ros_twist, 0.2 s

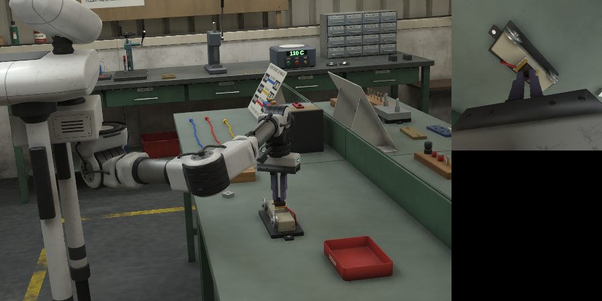R 706 19 87, -1 0 -100, -85 52 1, 12. Base. Camera 388 -1581 675, 11 96 -27, 99 -12 -5

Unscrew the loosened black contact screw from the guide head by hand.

twist: {linear: {x: 0.000, y: -0.001, z: 0.002}, angular: {x: 0.01, y: -0.01, z: 2.18}}
gripper: {position: 0.007}
cmd_vel: {linear: {x: 0.000, y: 0.000}, angular: {z: 0.00}}
